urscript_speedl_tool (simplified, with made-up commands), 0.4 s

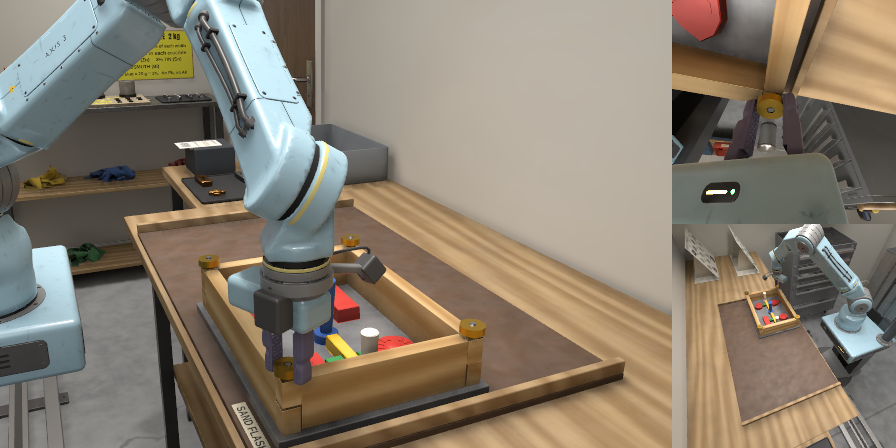R -35 346 578, 0 100 1, 78 0 -63, 28. Base. Camera 445, 0 32 95, 100 -1 0

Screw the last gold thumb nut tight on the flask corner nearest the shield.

speedl(in_tool([-0.026, -0.013, 0.000, 0.00, 0.01, 2.21]), a=5)
rq_move(168)
set_base([0.000, 0.000, 0.000])
